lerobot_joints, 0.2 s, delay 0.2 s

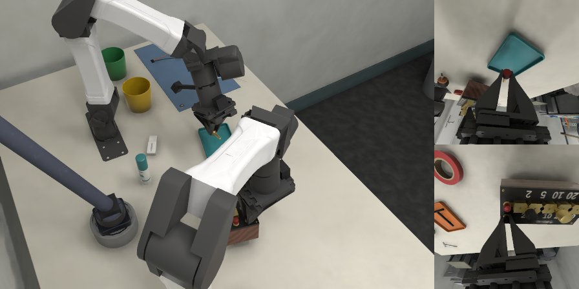R joints 35 -2 110 69 96 32, 251 -157 102, 10 -5 -99, -5 100 -6, 11. L joints 29 -1 122 43 72 -46, 307 137 53, 8 -40 -91, 98 21 0, 15. Camera 14 -514 831, 28 59 -76, 90 -44 -1
{"right_j1.pos": 35.4, "right_j2.pos": -2.0, "right_j3.pos": 110.2, "right_j4.pos": 68.6, "right_j5.pos": 95.8, "right_j6.pos": 32.3, "right_grip.pos": 15, "left_j1.pos": 29.2, "left_j2.pos": -1.4, "left_j3.pos": 121.7, "left_j4.pos": 43.3, "left_j5.pos": 72.1, "left_j6.pos": -46.2, "left_grip.pos": 20}

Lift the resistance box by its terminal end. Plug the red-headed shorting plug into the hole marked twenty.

{"right_j1.pos": 40.6, "right_j2.pos": 3.4, "right_j3.pos": 99.2, "right_j4.pos": 76.0, "right_j5.pos": 102.7, "right_j6.pos": 25.4, "right_grip.pos": 2, "left_j1.pos": 27.7, "left_j2.pos": -5.0, "left_j3.pos": 121.3, "left_j4.pos": 43.4, "left_j5.pos": 66.4, "left_j6.pos": -38.7, "left_grip.pos": 6}
